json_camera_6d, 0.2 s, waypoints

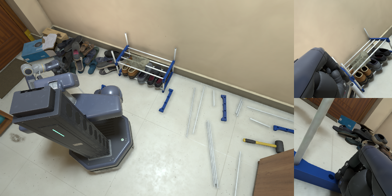R -534 -18 1813, -40 27 88, -74 -65 -14, 0, tips 22 44 81, 23 47 125, 6 44 75, -10 40 67, -22 39 60. L -608 -206 1278, 45 25 86, -68 72 15, 0, tips 21 -44 80, 18 -47 124, 6 -44 75, -10 -40 67, -22 -38 60. Base. Camera 1586, -5 -48 -88
{"right": {"position": [-0.534, -0.018, 1.813], "rotation": [-0.537, 0.709, -0.457, -0.744, -0.654, -0.140], "gripper": 0.000, "thumb": [0.022, 0.044, 0.081], "index": [0.023, 0.047, 0.125], "middle": [0.006, 0.044, 0.075], "ring": [-0.010, 0.040, 0.067], "little": [-0.022, 0.039, 0.060]}, "left": {"position": [-0.608, -0.206, 1.278], "rotation": [0.579, 0.652, -0.490, -0.681, 0.717, 0.149], "gripper": 0.000, "thumb": [0.021, -0.044, 0.080], "index": [0.018, -0.047, 0.124], "middle": [0.006, -0.044, 0.075], "ring": [-0.010, -0.040, 0.067], "little": [-0.022, -0.038, 0.060]}, "base": [0.000, 0.000, 0.000]}

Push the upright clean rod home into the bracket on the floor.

{"right": {"position": [-0.529, 0.000, 1.821], "rotation": [-0.529, 0.714, -0.459, -0.763, -0.637, -0.111], "gripper": 0.000, "thumb": [0.021, 0.044, 0.081], "index": [0.019, 0.038, 0.120], "middle": [0.006, 0.043, 0.075], "ring": [-0.010, 0.040, 0.067], "little": [-0.022, 0.038, 0.060]}, "left": {"position": [-0.608, -0.206, 1.279], "rotation": [0.578, 0.654, -0.488, -0.682, 0.716, 0.152], "gripper": 0.000, "thumb": [0.021, -0.044, 0.080], "index": [0.017, -0.048, 0.125], "middle": [0.006, -0.044, 0.075], "ring": [-0.010, -0.040, 0.067], "little": [-0.022, -0.038, 0.061]}, "base": [0.000, 0.000, 0.001]}
